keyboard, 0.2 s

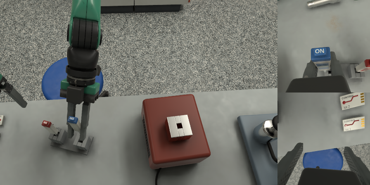R -359 579 272, 0 100 0, -98 0 18, 80. L -136 532 161, -13 72 -68, -98 0 19, 20. Camera 681, 3 88 47, 100 -4 0

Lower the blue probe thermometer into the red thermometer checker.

L> d42 r19 w7 q7 x20
